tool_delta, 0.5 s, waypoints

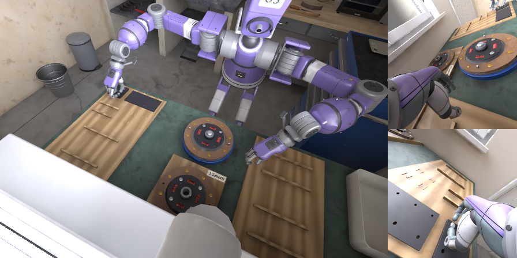R -337 710 720, 0 100 0, -41 0 -91, 10, tips 18 29 107, 17 64 108, 7 43 74, -10 40 66. L 295 657 352, 0 100 0, 93 0 36, 43, tips 14 -18 124, 23 -75 126, 6 -76 126, -10 -40 66. Base. Camera 730, 6 80 59, 100 -7 0

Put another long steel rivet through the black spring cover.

R500500500500500499491t500505500i501491500m500500500r500500500 L500500500500501500501t500500500i500499500r500500499 B500500500
